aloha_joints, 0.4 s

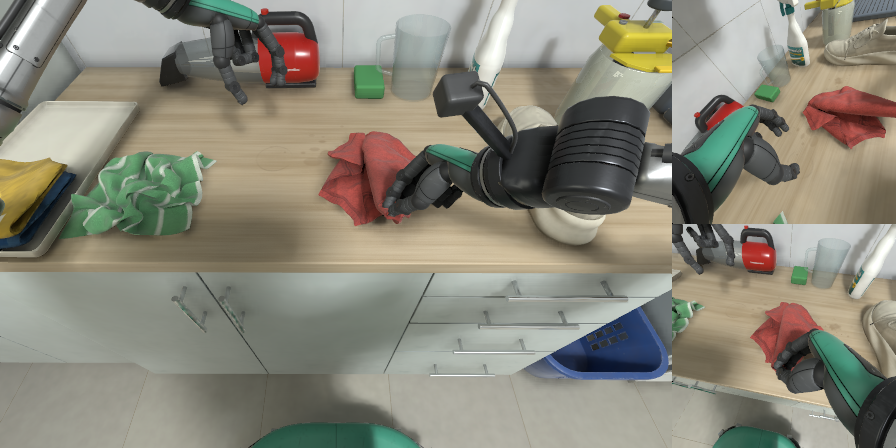R joints 71 68 -70 141 53 -64 97, 401 -78 971, -4 53 -85, 98 -13 -13, 0, tips 16 46 122, 24 53 124, 5 54 124, -10 43 56, -22 42 51. L joints 72 31 -40 77 79 -83 -4, 596 118 1031, -20 -22 -96, -75 66 0, 54, tips 15 -12 124, 24 -82 125, 7 -81 125, -10 -40 66, -22 -39 59. Torso joints 249. Base. Head 0 46. Camera 131 0 1293, 61 0 -80, 0 -100 0
[1.252, 0.548, -0.697, 1.339, 1.386, -1.451, -0.068, 0.56, 0.015, -0.012, 0.124, 0.024, -0.082, 0.125, 0.007, -0.081, 0.125, -0.010, -0.040, 0.066, -0.022, -0.039, 0.059, 1.242, 1.180, -1.215, 2.465, 0.933, -1.124, 1.692, 0.00, 0.016, 0.046, 0.122, 0.024, 0.053, 0.124, 0.005, 0.054, 0.124, -0.010, 0.043, 0.056, -0.022, 0.042, 0.051, 0.249, 0.000, 0.000, 0.000, 0.001, 0.801]

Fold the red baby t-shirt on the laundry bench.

[1.290, 0.510, -0.709, 1.254, 1.388, -1.460, -0.159, 0.56, 0.015, -0.012, 0.124, 0.024, -0.082, 0.125, 0.007, -0.082, 0.125, -0.010, -0.040, 0.066, -0.021, -0.039, 0.059, 1.217, 1.222, -1.194, 2.442, 1.116, -0.955, 1.525, 0.01, 0.017, 0.059, 0.116, 0.022, 0.046, 0.121, 0.005, 0.046, 0.120, -0.010, 0.043, 0.056, -0.021, 0.041, 0.052, 0.249, 0.000, 0.000, 0.000, 0.002, 0.801]
